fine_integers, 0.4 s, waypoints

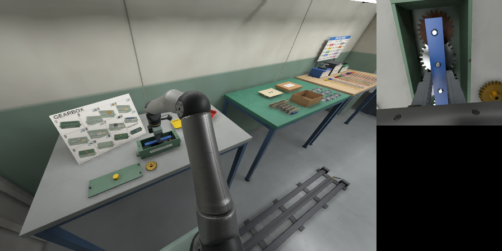R 620 16 74, 0 0 -100, -100 0 0, 21. Base. Camera 10 112 651, 70 -35 -62, -45 -90 0
61992,1572,7375,-22195,22213,-28,2117,0,0,0

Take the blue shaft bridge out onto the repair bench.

61806,1437,9176,-22172,22237,-33,50,0,0,0
